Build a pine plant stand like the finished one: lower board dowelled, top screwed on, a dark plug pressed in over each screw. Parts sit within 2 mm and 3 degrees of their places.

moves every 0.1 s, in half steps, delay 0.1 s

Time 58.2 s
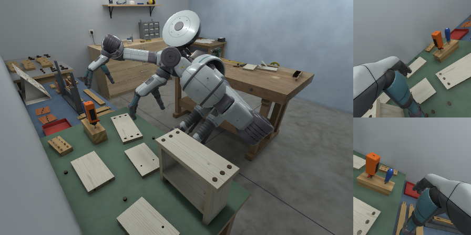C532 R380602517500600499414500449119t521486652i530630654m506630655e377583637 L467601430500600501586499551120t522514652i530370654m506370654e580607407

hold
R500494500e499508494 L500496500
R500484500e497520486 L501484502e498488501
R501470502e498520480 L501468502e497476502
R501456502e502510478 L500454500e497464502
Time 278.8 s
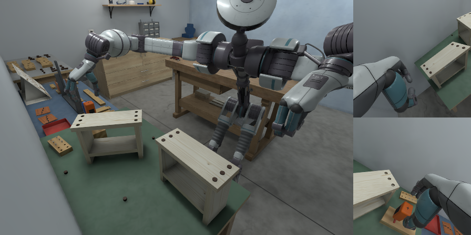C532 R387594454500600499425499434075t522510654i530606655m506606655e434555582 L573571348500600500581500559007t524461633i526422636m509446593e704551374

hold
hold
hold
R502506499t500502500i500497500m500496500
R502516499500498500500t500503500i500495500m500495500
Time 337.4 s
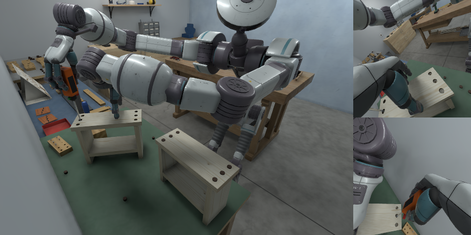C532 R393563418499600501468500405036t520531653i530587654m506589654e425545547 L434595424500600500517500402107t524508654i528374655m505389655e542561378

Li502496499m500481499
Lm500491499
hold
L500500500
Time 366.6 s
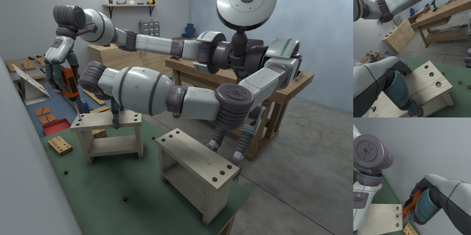C532 R394563418500600500468500405036t520531653i530587654m506588654e425546547 L434606423500600500516500401109t521504654i530375655m506375654e542567378

R497498499
L501500502
R500500500
hold
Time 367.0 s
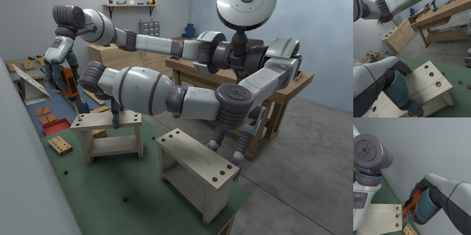C532 R393563418501600500468500405036t520531653i530587654m507588654e425546547 L434606423500600500517500401109t521504654i530375655m506376654e542567378

R501502502
hold
R500500500
hold
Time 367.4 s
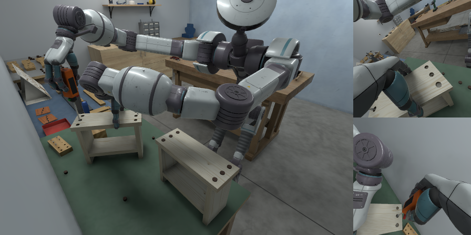C532 R393564418500600500468500405036t520531653i530587654m507588654e425546547 L434606423500600500517500401109t521504654i530375655m506376654e542567378

R499502498
hold
R500502500
hold
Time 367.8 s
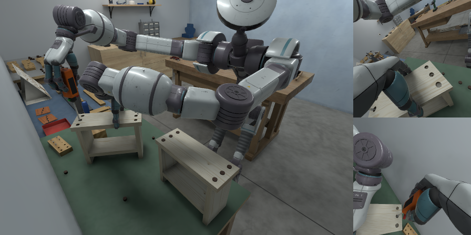C532 R393564418500600499468500405036t520531653i530587654m507588654e425546547 L434606423500600500517500401109t521504654i530375655m506376654e542567378

R500504500
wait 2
R498506501
hold
Rt503522495
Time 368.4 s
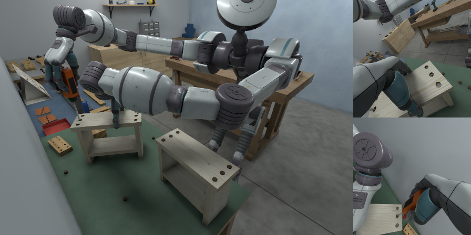C532 R393564418500600499468499405036t519531653i530587654m507588654e425546547 L434606423500600500517500401109t521504654i530375655m506376654e542567378

R499508498
hold
hold
hold
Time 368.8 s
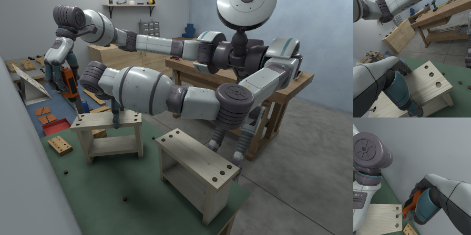C532 R393564418500600499468499405036t519531653i530587654m507588654e425546547 L434606423500600500517500401109t521504654i530375655m506376654e542567378

hold
R498510501
hold
hold
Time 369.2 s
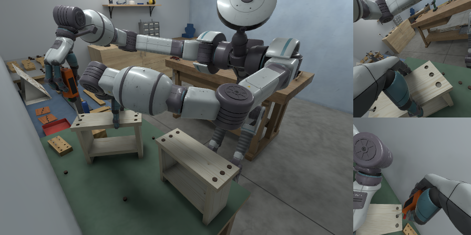C532 R393564418500600499468499405036t519531653i530587654m507588653e425546547 L434606423500600500517500401109t521504654i530375655m506376654e542567378

hold
hold
Lt501491501m500504501
hold
